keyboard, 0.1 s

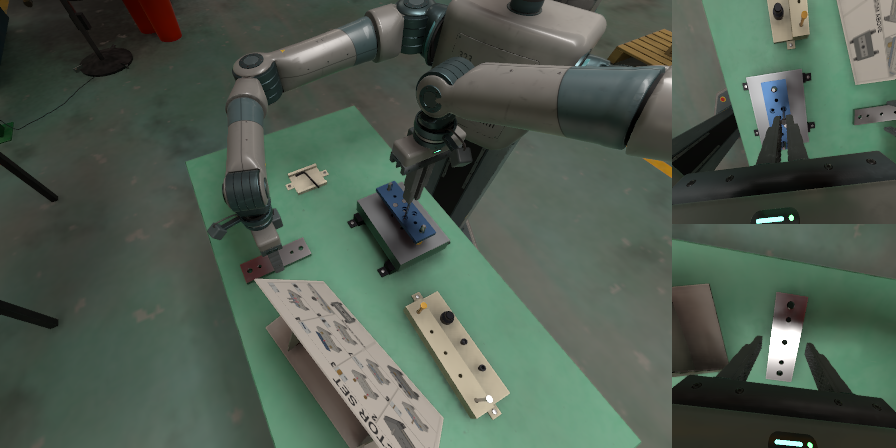R -171 692 348, 0 100 0, -46 0 89, 78. L 164 532 414, 0 100 0, -89 0 -45, 9. Base. Camera 741, -1 84 54, 100 1 0

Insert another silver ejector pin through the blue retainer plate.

L> f7 x9
